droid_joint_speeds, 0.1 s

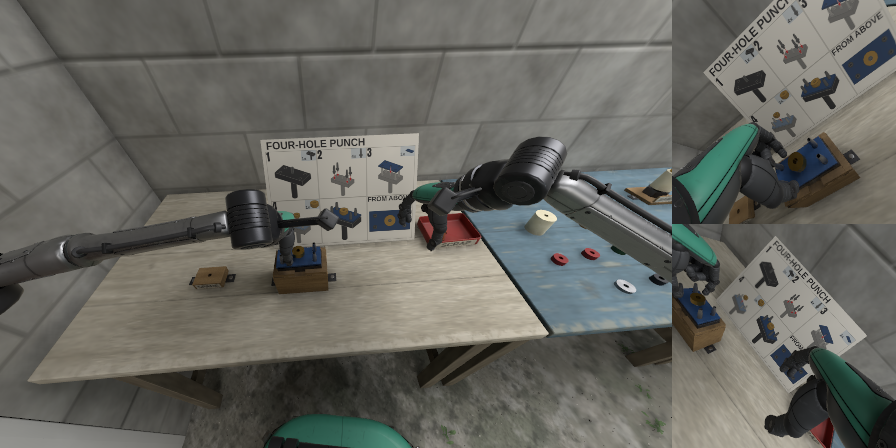R joints 57 56 -47 125 58 -76 30, 473 -134 180, 0 1 -100, 88 48 1, 65, tips 15 7 125, 24 87 126, 7 87 125, -10 40 66, -21 39 59. L joints 73 55 -77 131 38 -89 83, 447 137 124, 0 0 -100, -99 -16 0, 23, tips 15 -20 125, 15 -72 125, 7 -43 74, -10 -40 66, -22 -39 59. Torso joints 241. Base. Head 5 37. Camera 143 6 516, 71 6 -70, 8 -100 -1

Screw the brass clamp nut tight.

[0.00, 0.00, 0.00, -0.03, 0.01, 0.02, -0.02, 0.32, 0.000, 0.000, 0.000, 0.000, 0.000, 0.000, 0.000, 0.000, 0.000, 0.000, 0.000, 0.000, 0.000, 0.000, 0.000, -0.04, -0.02, 0.00, 0.17, -0.03, -0.14, 0.11, 0.76, 0.000, 0.000, 0.000, 0.000, 0.000, 0.000, 0.000, 0.000, 0.000, 0.000, 0.000, 0.000, 0.000, 0.000, 0.000, 0.000, 0.000, 0.000, 0.00, 0.00, 0.00]
